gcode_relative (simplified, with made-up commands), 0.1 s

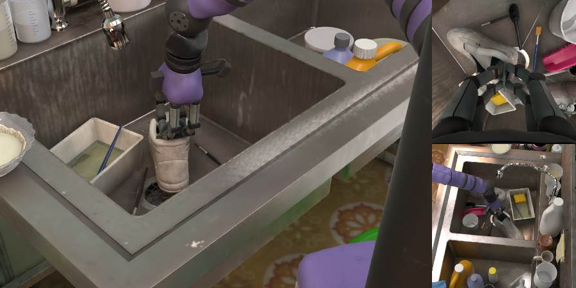R 584 346 142, 14 13 -98, -90 -40 -18, 0, tips 18 -6 148, 18 9 148, -18 8 148, -18 -7 147. Camera -307 277 796, 79 -1 -61, 0 -100 0

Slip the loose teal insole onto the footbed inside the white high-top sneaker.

G91 G1 X-1.8 Y1.1 Z1.2 A1.0 B-1.3 C-3.7 S0.0
